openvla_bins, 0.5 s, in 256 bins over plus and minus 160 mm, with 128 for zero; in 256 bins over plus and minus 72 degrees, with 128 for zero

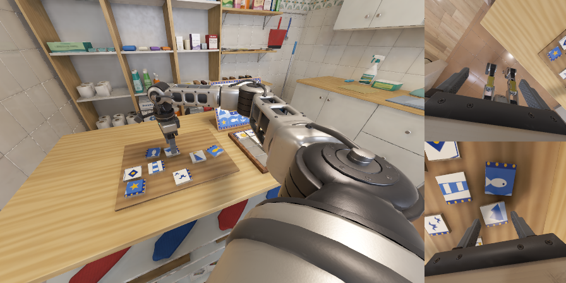R -167 16 574, 0 81 58, -48 -51 71, 66. L -354 112 89, 0 81 58, 62 -46 64, 110. Base. Head -52 36. Camera 390, 0 -81 -58

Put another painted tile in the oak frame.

127 138 134 128 128 128 153 128 128 128 128 128 128 255 128 128 128 128 128
